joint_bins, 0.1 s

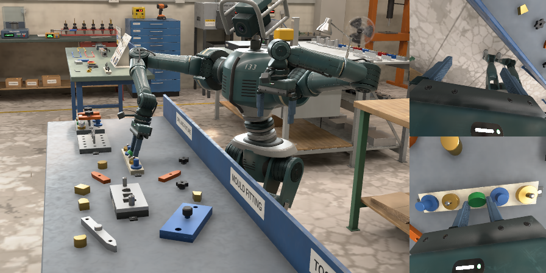R joints 103 52 -125 116 -111 64 -88, 445 -249 42, 25 -9 -96, -37 -93 0, 37. L joints 148 77 -123 117 -69 105 -140, 339 359 285, 0 0 -100, 0 -100 0, 110. Torso joints 444. Base. Camera 1603 1337 666, -67 -69 -27, -72 69 2

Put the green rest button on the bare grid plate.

129 128 128 128 129 129 127 61 128 128 128 128 128 128 128 255 128 128 128 128
